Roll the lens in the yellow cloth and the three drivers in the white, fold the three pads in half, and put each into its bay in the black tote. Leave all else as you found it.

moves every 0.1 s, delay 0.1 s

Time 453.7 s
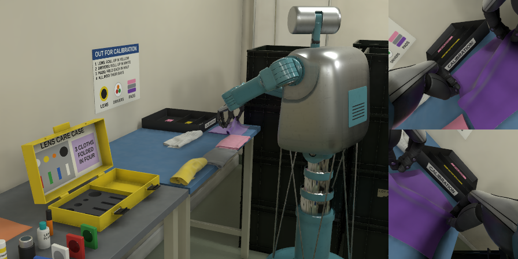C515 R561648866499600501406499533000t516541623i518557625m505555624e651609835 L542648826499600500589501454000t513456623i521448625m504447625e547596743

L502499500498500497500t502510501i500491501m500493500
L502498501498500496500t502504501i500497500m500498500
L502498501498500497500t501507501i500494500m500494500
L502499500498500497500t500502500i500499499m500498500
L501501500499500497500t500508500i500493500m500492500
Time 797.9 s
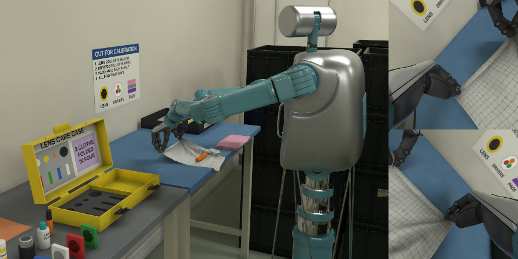C515 R486647764500600500404500529000t517554619i526547623m504555625e580593774 L466647718500600500587500451000t516459625i522448626m506452626e521585642

hold
hold
hold
hold
hold
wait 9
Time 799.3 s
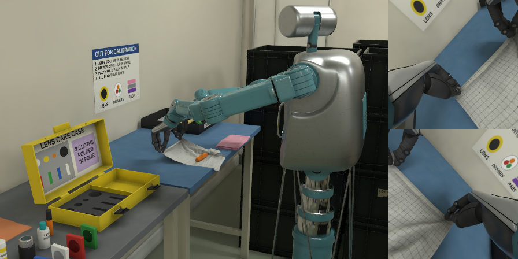C515 R486647764500600500404500529000t517554619i526547623m504555625e580593775 L466647718500600500587500451000t516459625i522448626m506452626e521585642

hold
hold
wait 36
R500503500500500499500 L500503500
R499505500 L499505500499500499500
R499507501499500498500 L499507500499500498500
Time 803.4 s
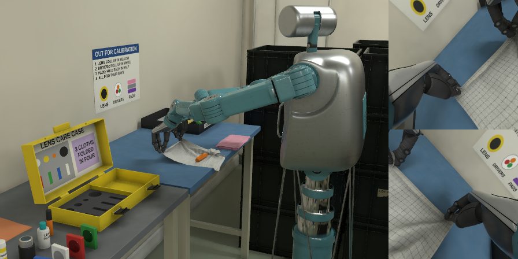C515 R486648764501600500404501529000t517554619i526547623m504555625e580593774 L466648718500600500587500451000t516459625i522448626m506452626e521585642

R499508501499500498500 L499507501499500498500
R499507500499500498500 L499508501499500498500
R499507500499500498500 L498508501499500498500
R498507501500500498500 L499507500499500498500
R499506500500500498500 L499506500499500498500
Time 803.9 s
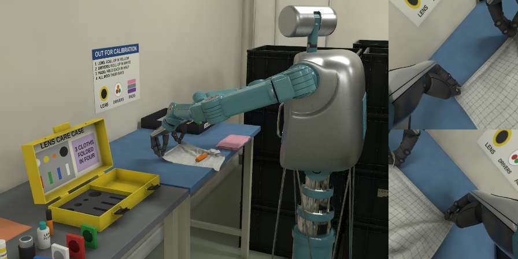C515 R485652764505600498405505529000t517554619i526547623m504555625e578593771 L466652719504600498587495451000t516459625i522448626m506452626e522586646

R499505500 L499505500499500499500
L500503501
L500502500
R500501500 Lt503470486
Rt501507496i494493496m501494497 L499500500t502477490i498515493m499507495
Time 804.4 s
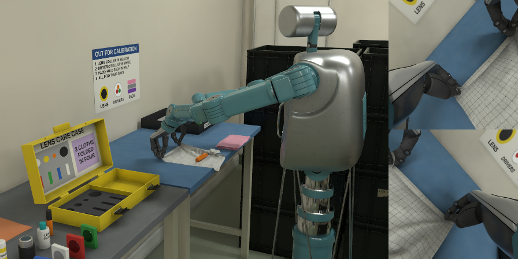C515 R485654764506600498405506529000t517554619i526547623m504555625e576592769 L466654718506600497587494451000t516459625i522448626m506452626e523587649

Rt499494502i495501500m501498499 Lt500490496i499507497m499501498
R499500501t499483505i496510502m501503501 L499500501t499505499i500493500m499490500
R498501501t500482505m501502500 L498501501t500501500i500500499m500496500
R497501502t500474505i499514501m501508500 L497501501t500507500i499495499m500491500
R497501502t502476505i499507501m501502499 L497501501t500504500i500498499m500497499
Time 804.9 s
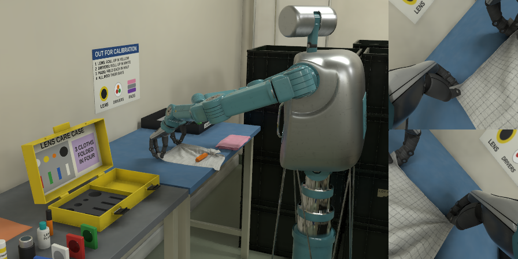C515 R484654764506600498405507529000t514544622i522555625m504558626e576592768 L465654719506600497587494451000t515461624i521445626m504445626e523587650

R497500501500500501500i500507500m500506500 L497501501t500508500i500492500m500492500
R497501500t500498500i500502500m500503500 L497501501500500501500t500502500i500497500m500498500
R497501501t500498500i500506500m500506500 L497500502t500506500i500493500m500494500
R496500502t500501499i500503500m500502500 L497500502t500503500i500498500m500498500
R495500502501500501500t500498500i500504500m500504500 L496500502501500501500t500507500i500493500m500493500
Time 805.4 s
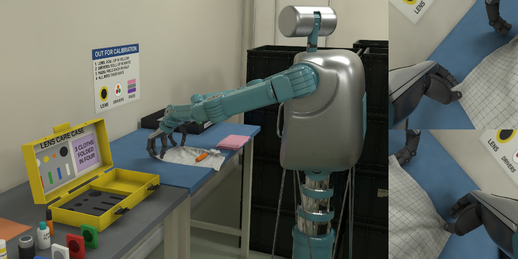C515 R483655765506600498405506530023t515527625i521565625m505566625e575592766 L463655719505600497587494451016t515468624i521438625m504438625e524587652

R495500502 L495500502t500503500i500498500m500498500
R494500502500500502500t500498500i500502500 L494501502501500501500t500505500i500496500m500496500
R493500503500500502500i500502500 L492500503501500502500t500502500
R493500503501500502500t500499500i500501500 L493500503501500502500t500503500i500497500m500497500
R493500503501500502500t500499500i500501500m500501500 L493499503501500502500
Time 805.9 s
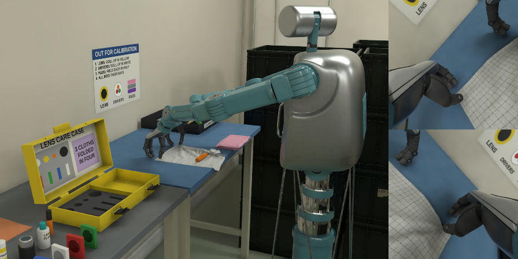C515 R479655766503600499404503529028t515525624i521569625m504568625e572590763 L460655721503600499587497451027t515474624i521432625m504432625e526587656

R495500503501500502500 L495500502501500502500
R496499501501500502500t500499500i500501500m500501500 L497500502501500502500t500501500i500499500m500499500
R498497501501500502500t500499500 L498498501501500502500t500501500
R500495500500500503500t500498500i500501500m500501500 L499495501501500502500t500502500i500499500m500499500
R501492500501500503500 L500491500501500502500m500499500
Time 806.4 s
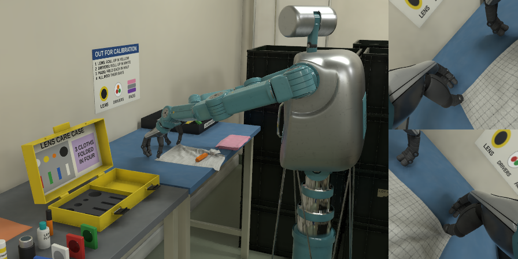C515 R477654767499600500404499530031t515524624i521570625m504570625e571589761 L458654722499600501587501451030t515476624i521430625m504430625e526586658

R501488500501500502500i500501500m500501500 L501488500501500503500i500499500m500499500
R501486500501500502500 L500486499502500503500m500499500
R500486500500500503500i500501500m500501500 L500486499502500502500i500499500m500499500
R500489500500500502500 L501488500
R500491500500500501500 L501490500500500501500
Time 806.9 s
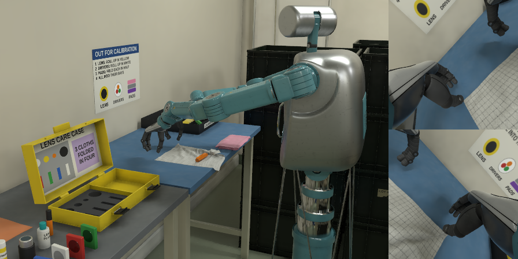C515 R477647767494600502405494529033t515523624i521571625m504571625e575590768 L458647722495600503587506451033t515477624i521429625m504429625e523585651

R500495500
R500498500
hold
hold
R502498499t500499500i500501500m500501500 L502498499501500500500t500501500i500499500m500499500
R504497498501500501500t500498500 L504496498t500502500
